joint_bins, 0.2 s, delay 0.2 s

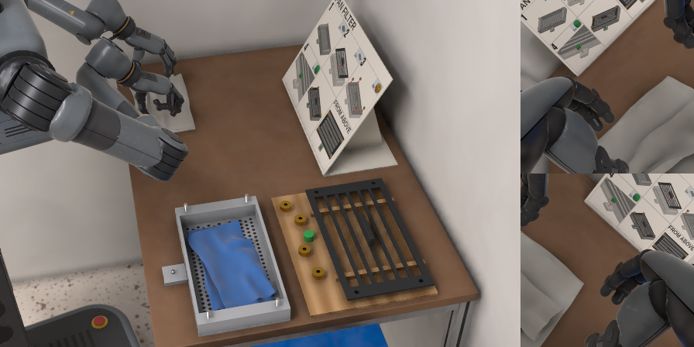R joints 46 12 -84 106 8 -104 105, 402 124 99, 2 0 -100, 99 -15 3, 49, tips 17 14 124, 26 78 125, 6 79 125, -13 40 67. L joints -11 83 -27 131 32 -34 41, 447 287 96, 3 0 -100, -93 37 -3, 47, tips 17 -14 124, 26 -77 125, 6 -78 125, -15 -77 121. Torso joints 756. Base. Camera -53 -1447 1307, 32 68 -66, 90 -43 -1

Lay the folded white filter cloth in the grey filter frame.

127 115 121 105 127 139 133 95 128 131 128 128 125 128 128 126 128 128 128 127 131 121 119 113 129 139 118 104 128 126 128 128 128 128 128 129 128 128 128 128 128 128 128 128
